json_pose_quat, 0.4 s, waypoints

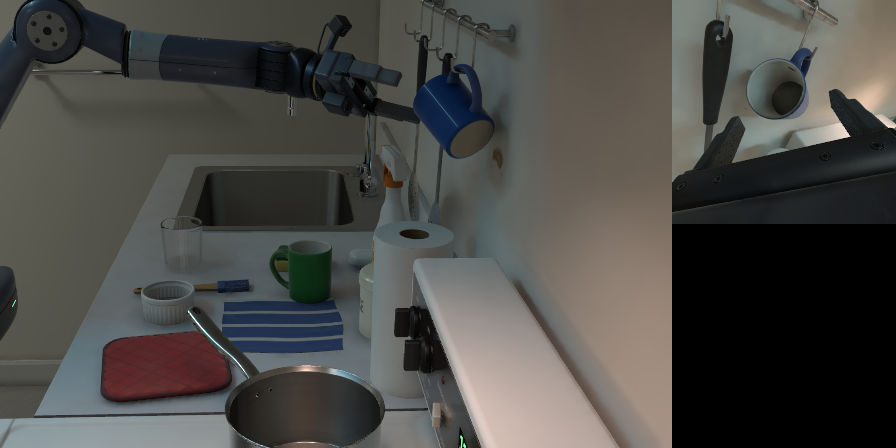R 820 -83 403, 81 -58 -10, -41 -67 62, 100. Camera 651 -1252 624, 6 94 -33, 100 -6 2
{"arm": {"position": [0.820, -0.083, 0.403], "rotation": [0.404, 0.741, 0.018, 0.536], "gripper": 0.100}}

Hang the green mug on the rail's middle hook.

{"arm": {"position": [0.808, -0.075, 0.403], "rotation": [0.404, 0.742, 0.017, 0.534]}}
